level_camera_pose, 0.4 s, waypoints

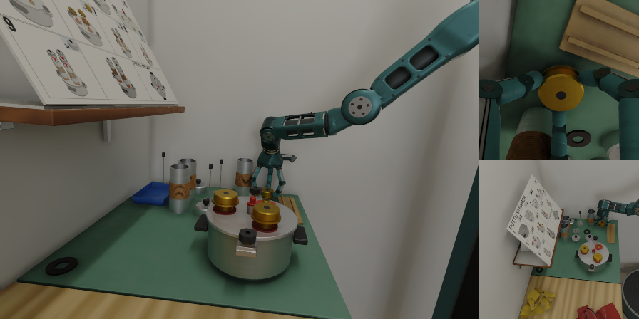R 126 306 859, 0 100 0, -24 0 -97, 51, tips 0 -31 153, 30 18 152, -31 18 152. Base. Camera 341, 2 22 97, 100 -7 0
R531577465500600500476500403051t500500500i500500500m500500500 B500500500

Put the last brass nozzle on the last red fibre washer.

R531576465500600499476500403033t500512495i482490493m518490493
